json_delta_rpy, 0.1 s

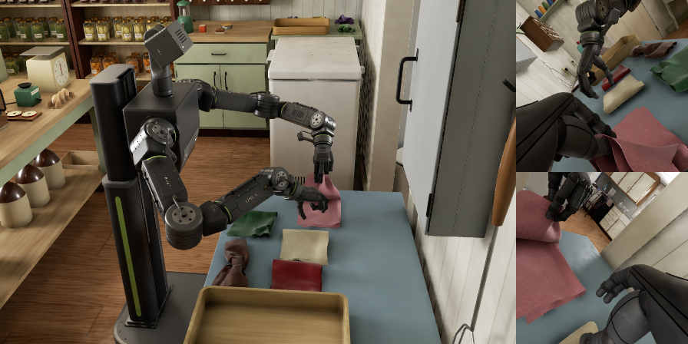R 539 -179 847, 18 10 -98, 86 46 21, 48, tips 12 9 104, 20 70 106, 5 69 105, -8 34 55, -18 33 49. L 552 0 861, 1 -26 -96, -5 96 -26, 0, tips 13 -33 106, 21 -41 105, 5 -43 106, -8 -36 47, -18 -35 43. Base. Camera 561 -1469 1675, -13 87 -47, 99 13 -3

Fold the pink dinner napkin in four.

{"right": {"position": {"x": -2.2, "y": -11.3, "z": 2.1}, "rotation": {"roll": 0.1, "pitch": -0.4, "yaw": 0.0}, "grip": 0.57}, "left": {"position": {"x": -0.1, "y": -7.7, "z": -3.3}, "rotation": {"roll": 1.7, "pitch": 0.2, "yaw": -0.1}}}
